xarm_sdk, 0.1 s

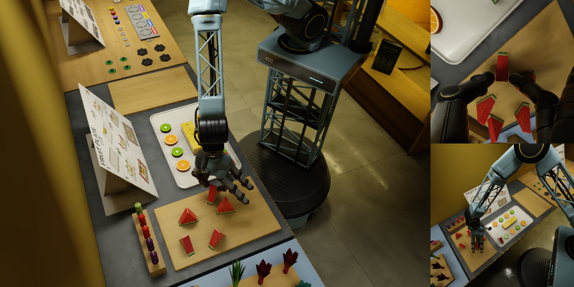R 679 61 90, -1 0 -100, -30 96 0, 25, tips 0 -26 175, 30 121 160, 0 22 178, -30 125 157. Base. Camera 1249 510 1129, -52 -41 -75, -61 79 0
arm.set_servo_cartesian([679.3, 61.0, 90.4, 179.9, -0.4, -162.8])
arm.set_gripper_position(138)
arm.move_thumb(0.0, -26.0, 175.4)
arm.move_index(30.3, 121.1, 160.2)
arm.move_middle(0.0, 22.0, 178.0)
arm.move_ring(-30.3, 124.6, 157.0)
base.move(0.0, 0.0, 0.0)

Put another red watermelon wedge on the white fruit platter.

arm.set_servo_cartesian([678.6, 60.4, 80.3, 179.9, -0.3, -162.8])
arm.set_gripper_position(93)
arm.move_thumb(0.0, -22.0, 175.4)
arm.move_index(30.3, 124.9, 156.5)
arm.move_middle(0.0, 17.0, 178.0)
arm.move_ring(-30.3, 123.8, 157.9)
